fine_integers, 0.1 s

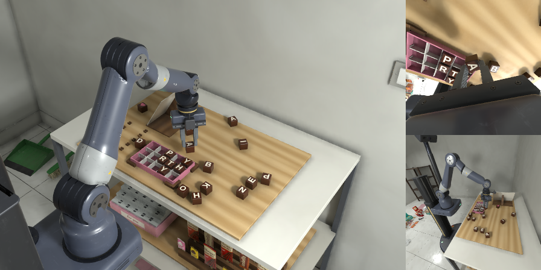R 525 13 94, -8 -10 -99, 73 -68 1, 29. Base. Camera -393 -717 1085, 62 46 -63, 59 -81 0
52493,1330,9401,28212,12238,-1837,2948,0,0,0

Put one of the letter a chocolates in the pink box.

50773,5385,9281,25920,16308,-1694,2748,1,-8,0
